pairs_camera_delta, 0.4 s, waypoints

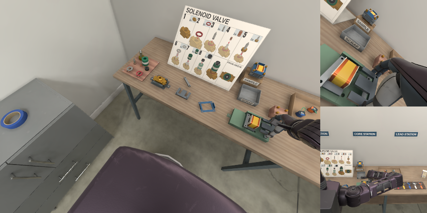R 460 89 500, 0 50 87, 63 -67 39, 67, tips 12 -1 105, 20 78 105, 5 80 105, -8 35 47, -18 35 42. Base. Camera 1236, 0 -50 -87

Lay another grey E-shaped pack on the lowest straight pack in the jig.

position x=-1 y=+5 z=+10 rotation rx=+0.1 ry=-0.2 rz=+0.1 grip=-15 thumb thumb_x=+2 thumb_y=+33 thumb_z=-2 index index_x=-1 index_y=-17 index_z=+0 middle middle_x=+0 middle_y=-16 middle_z=-1 ring ring_x=+0 ring_y=+0 ring_z=+0 little little_x=+0 little_y=+0 little_z=+0 | base forward=+0 left=+0 turn_left=+0.0
